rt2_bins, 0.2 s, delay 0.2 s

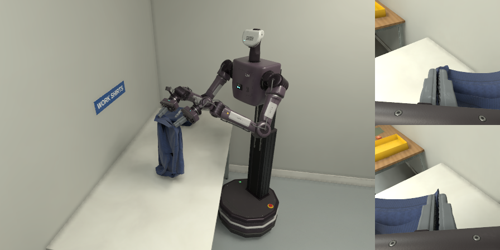R 732 -78 1239, 88 24 -40, 24 -97 -5, 4. L 711 87 1240, 91 -8 -40, -5 -100 8, 3. Base. Camera 1317 1213 1909, -46 -76 -47, -84 53 -4

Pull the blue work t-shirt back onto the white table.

0 119 128 128 128 128 128 249 120 127 128 128 128 128 255 137 129 128
